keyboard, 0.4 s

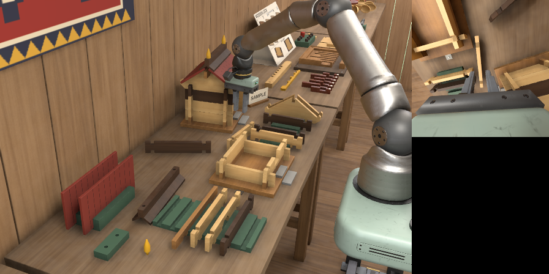R 129 653 1547, 0 100 0, -85 0 53, 24. Base. Camera 787, 0 45 90, 100 -1 0

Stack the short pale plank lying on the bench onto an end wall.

> d4 f54 w4
